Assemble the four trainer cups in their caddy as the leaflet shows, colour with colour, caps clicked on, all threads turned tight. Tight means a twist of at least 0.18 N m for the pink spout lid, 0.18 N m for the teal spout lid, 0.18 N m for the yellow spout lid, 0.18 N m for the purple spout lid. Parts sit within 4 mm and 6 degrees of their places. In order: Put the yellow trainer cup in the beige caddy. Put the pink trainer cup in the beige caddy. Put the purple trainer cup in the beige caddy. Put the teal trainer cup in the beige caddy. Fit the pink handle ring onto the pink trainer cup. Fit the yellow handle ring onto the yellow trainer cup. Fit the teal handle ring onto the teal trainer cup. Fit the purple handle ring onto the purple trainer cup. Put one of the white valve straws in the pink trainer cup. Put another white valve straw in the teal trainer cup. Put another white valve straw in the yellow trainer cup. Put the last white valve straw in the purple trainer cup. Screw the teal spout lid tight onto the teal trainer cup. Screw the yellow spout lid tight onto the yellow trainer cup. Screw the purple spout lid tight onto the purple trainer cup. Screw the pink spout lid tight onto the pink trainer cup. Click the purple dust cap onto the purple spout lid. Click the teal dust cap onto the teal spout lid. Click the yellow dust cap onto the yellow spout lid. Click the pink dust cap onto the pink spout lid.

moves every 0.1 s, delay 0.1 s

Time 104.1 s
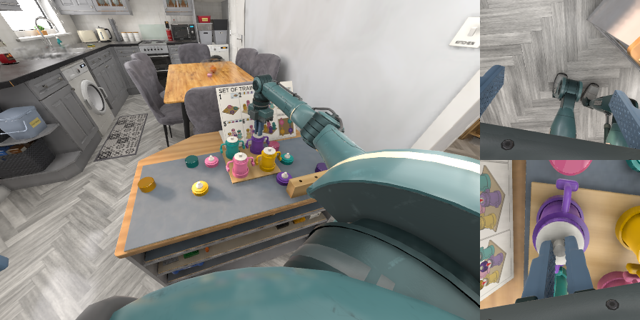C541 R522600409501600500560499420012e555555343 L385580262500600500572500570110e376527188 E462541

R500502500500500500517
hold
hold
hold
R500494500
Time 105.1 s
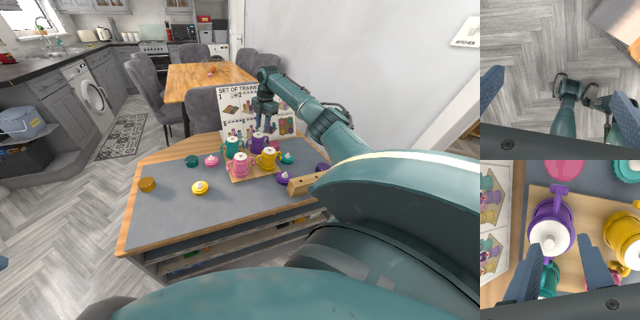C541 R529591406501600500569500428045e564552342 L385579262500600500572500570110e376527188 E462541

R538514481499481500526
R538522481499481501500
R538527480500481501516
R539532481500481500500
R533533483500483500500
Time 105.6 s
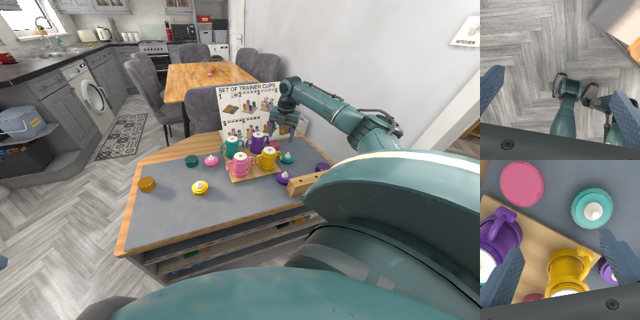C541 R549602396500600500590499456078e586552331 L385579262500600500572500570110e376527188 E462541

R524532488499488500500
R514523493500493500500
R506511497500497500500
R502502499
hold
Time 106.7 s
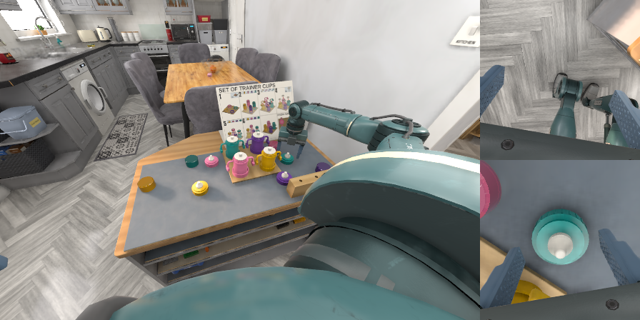C541 R556621392500600499594499467078e591553327 L385579262500600500572500570110e376527188 E462541

R500510500
hold
hold
hold
R500500500500500500470
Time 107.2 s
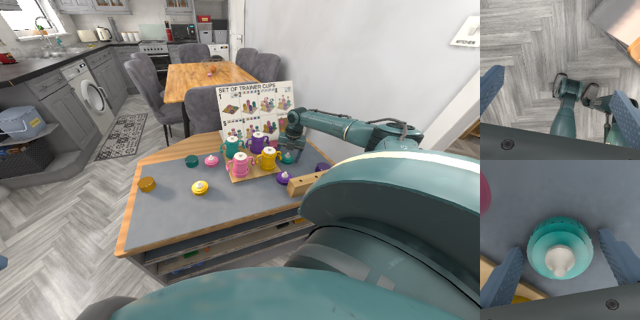C541 R556624392500600499594499467078e591554327 L385579262500600500572500570110e376527188 E462541

hold
hold
hold
hold
hold
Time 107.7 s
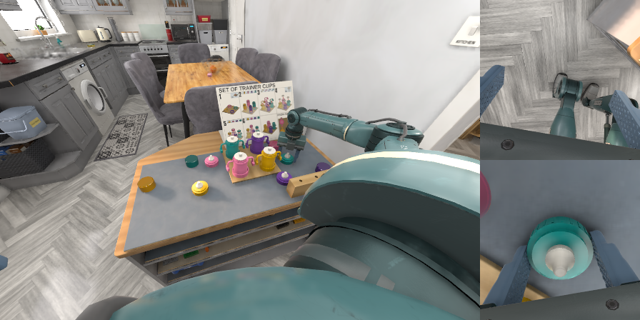C541 R556624392500600499594499467061e591554327 L385579262500600500572500570110e376527188 E462541

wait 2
R500488500
R500475500
R499459500500498500500
R496451500500493500500
R487451502500478500500
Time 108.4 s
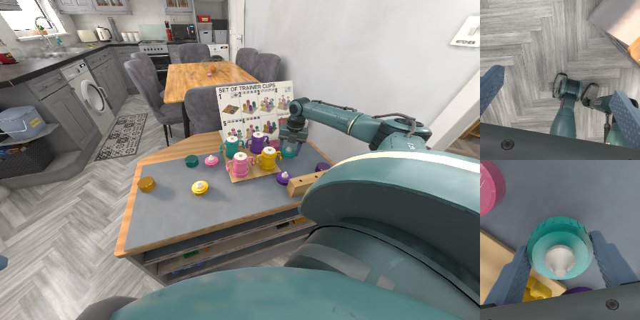C541 R556610392500600499596500471061e592550327 L385579262500600500572500570110e376527188 E462541

R477457503500462500500
R470468504500452500500e482502513
R469477504500448500500e480503513
R469484504500447500500e478503514
R468488504500447500500
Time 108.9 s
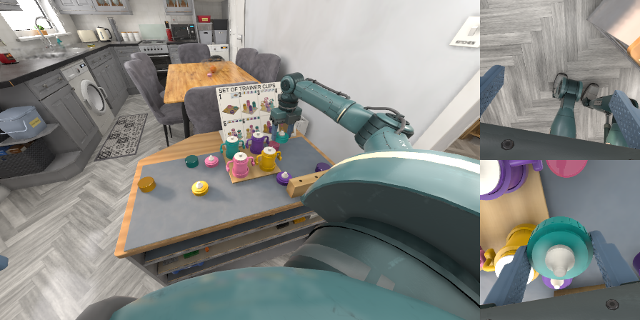C541 R542594394500600499586500550061e583551333 L385580262500600500572500570110e376527188 E462541

R468490504500447500500
R468492504501447500500
R468493504501447501500
R469495504501447500500
R469496504501446500500
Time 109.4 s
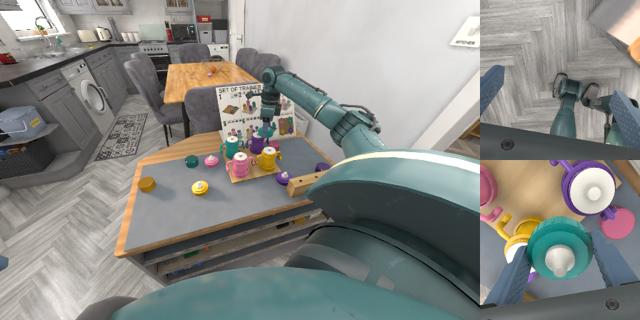C541 R525589396500600499509501600061e571552339 L385580262500600500572500570110e376527188 E462541

R469498504501446500500
R468498504500447500500
R468499504500447500500e473494508
R468501504501446500500e475492507
R469502504501446500500e475494505
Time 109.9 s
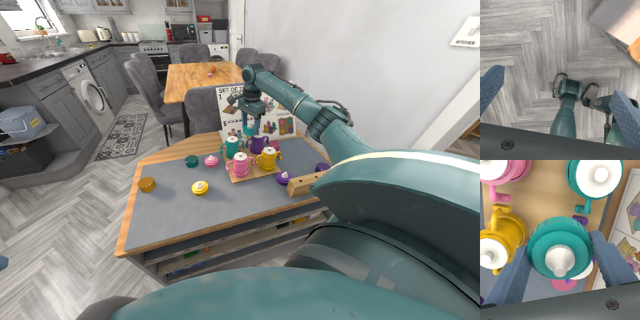C541 R509589398500600499423501564061e557550344 L385580262500600500572500570110e376527188 E462541

R469504504501447500500
R469505504501448500500
R472509504501452500500
R477512503500460500500
R486509502500476500500
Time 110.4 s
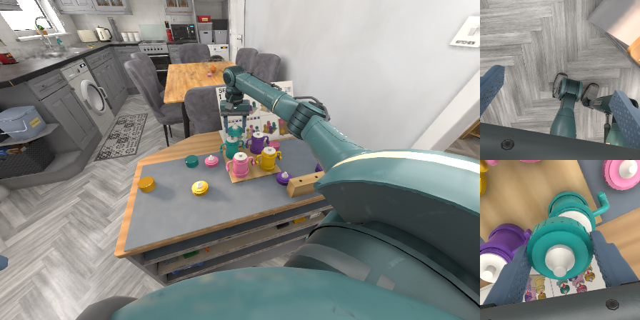C541 R495592400501600500401501489061e545549345 L385579262500600500572500570110e376527188 E462541

hold
R500500500
R500500500500500501500
hold
R500500500500499500500
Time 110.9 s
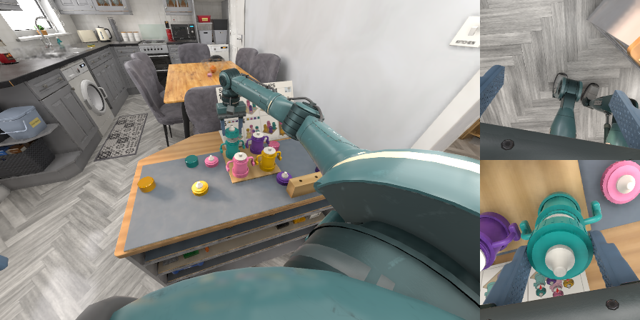C541 R492593400500600500403500475061e542549345 L385579262500600500572500570110e376527188 E462541

hold
hold
R500509499
R500518499
R501520500
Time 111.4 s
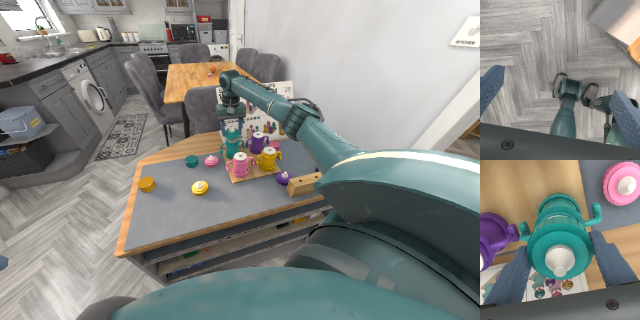C541 R492596400501600500403501474061e542550345 L385579262500600500572500570110e376527188 E462541

R500514501
R500509500
R500506500
R500503500
R500502500
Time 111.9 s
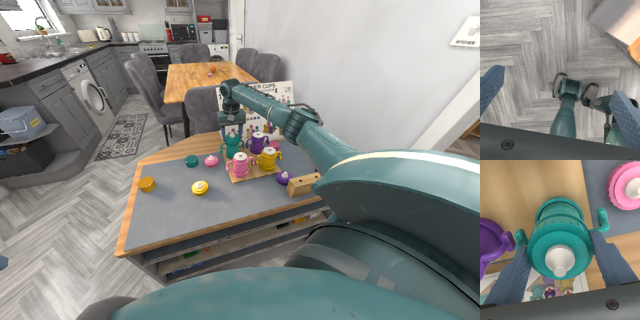C541 R492601400501600500403501474061e542553345 L385579262500600500572500570110e376527188 E462541

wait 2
R500505500
R500507500500504500500
R500508500499522500500
R500508501499541500500
R500508500500552500500
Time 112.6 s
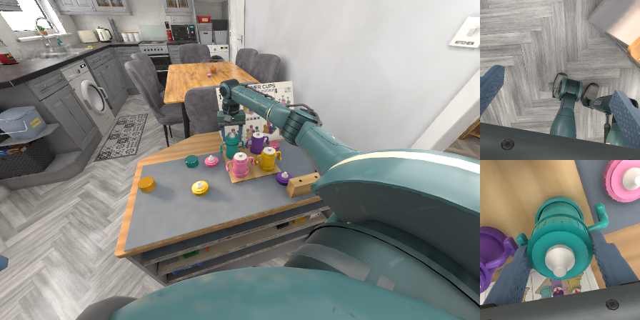C541 R492602401501600500400501503061e541554345 L385580262500600500572500570110e376527189 E462541

R500508500500555500500
R501508501500555500500e501503499
R500508501499555500500
R501508501500555500500
R501508500500555500500
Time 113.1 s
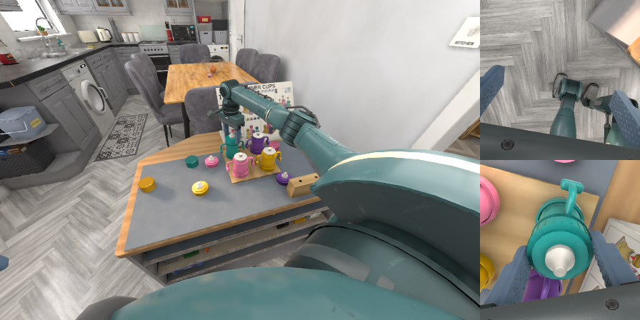C541 R492602401501600499446501584061e540555344 L385580262500600500572500570110e376527189 E462541

R501508501500555500500
R501508501500555500500
R501508501500555500500
R501508501500555500500
R501508501500555500500e501505499
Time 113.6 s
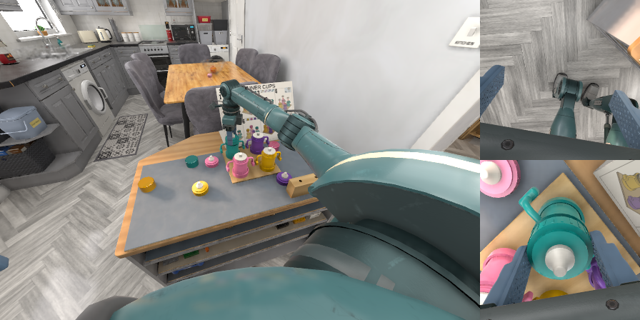C541 R492602401500600499539500592061e539557344 L385580262500600500572500570110e376527189 E462541

R501508500500554499500e501504499
R501508500500555499500e500505499
R501508500500555499500
R501508500499555500500
R501508500499555500500
